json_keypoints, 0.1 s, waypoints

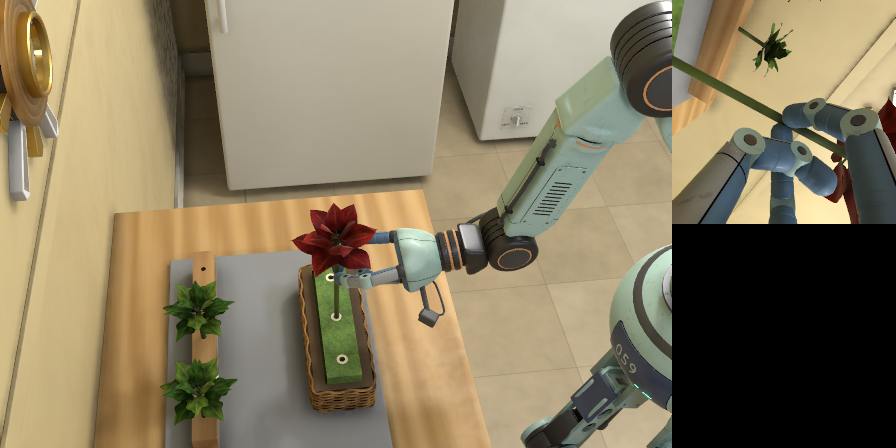R 520 -219 200, 93 -32 -21, 20 -6 98, 15, tips 0 28 99, 9 3 140, -9 3 140. Base. Camera 852 464 1134, -29 -61 -74, -91 42 1
{"arm": {"points": [409.1, -181.5, 225.5, 516.6, -218.2, 183.1, 523.7, -220.4, 217.2], "thumb": [0.0, 27.7, 99.1], "index": [8.5, 2.7, 140.3], "middle": [-9.3, 3.2, 140.3]}, "base": [0.0, 0.0, 0.000]}

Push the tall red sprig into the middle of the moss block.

{"arm": {"points": [407.9, -182.6, 208.4, 515.5, -224.1, 173.8, 519.0, -226.5, 193.4], "index": [2.9, 1.8, 136.8], "middle": [-3.0, 2.6, 137.2]}, "base": [0.5, -0.4, 0.000]}
